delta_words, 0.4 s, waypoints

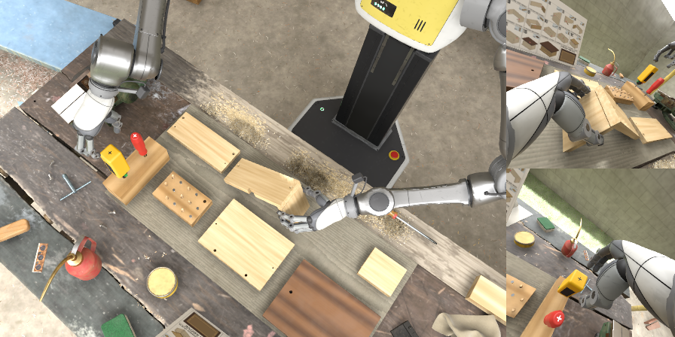R -342 978 495, -1 100 0, -63 -1 -78, 61, tips 12 12 134, 25 90 135, 7 89 135, -11 44 71. L 131 1167 405, -72 45 52, 59 1 81, 83, tips 10 0 134, 25 -99 136, 7 -100 135, -11 -101 131. Base. Camera 2055, 2 92 40, 100 -2 0

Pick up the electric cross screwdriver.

R down 18 near 13 tipaway 0 open 1t500500500i500500500m500500500r500500500 L right 0 tipaway 0 close 14t497453494i499525499m499514499r500508500 B500500500
